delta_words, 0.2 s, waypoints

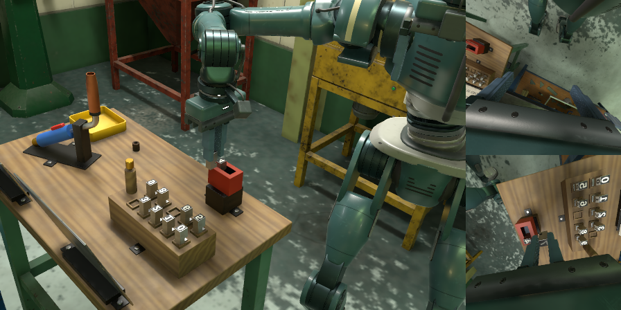R -8 471 740, -1 100 1, -70 0 -71, 17. L 331 262 648, 0 100 0, 88 0 -48, 110. Base. Camera 630, 3 54 84, 100 -6 0

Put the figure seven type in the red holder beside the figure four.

R right 23 down 4 away 26 tipaway 0 close 17 L right 0 B500500500
